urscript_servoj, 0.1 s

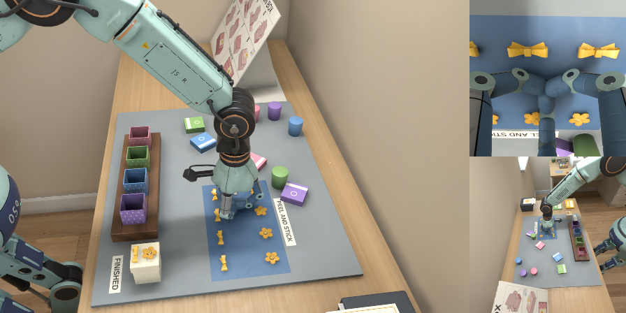R joints 11 46 83 2 43 -69, 559 -114 7, 1 0 -100, 54 84 0, 0, tips 0 -10 129, 6 2 127, -7 3 128. Torso joints 291. Base. Camera 438 -690 673, 15 74 -66, 98 -19 1
servoj([0.1936, 0.8110, 1.4542, 0.0299, 0.7501, -1.2126])
rq_move(255)
set_thumb([0.000, -0.010, 0.129])
set_index([0.006, 0.002, 0.127])
set_middle([-0.007, 0.003, 0.128])
set_torso([0.291])
set_base([0.000, 0.000, 0.0000])

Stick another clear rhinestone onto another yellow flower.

servoj([0.1925, 0.8120, 1.4536, 0.0310, 0.7493, -1.2125])
set_thumb([0.000, 0.000, 0.124])
set_index([-0.005, -0.003, 0.120])
set_middle([0.005, -0.003, 0.119])
set_base([0.000, 0.000, 0.0002])
